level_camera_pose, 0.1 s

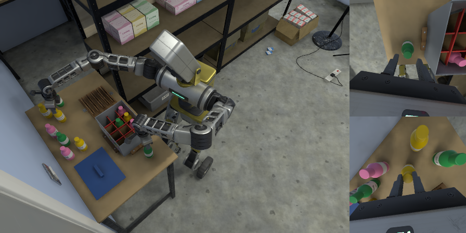R -718 1174 783, -21 98 -4, -19 0 98, 25. L -166 1136 545, 0 100 0, -44 0 90, 47. Base. Camera 1295, -1 85 53, 100 2 0
R320794446479598496481500598025 L458784386500600500456500590047 B500500500

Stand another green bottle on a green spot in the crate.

R321790445479598496481500598021
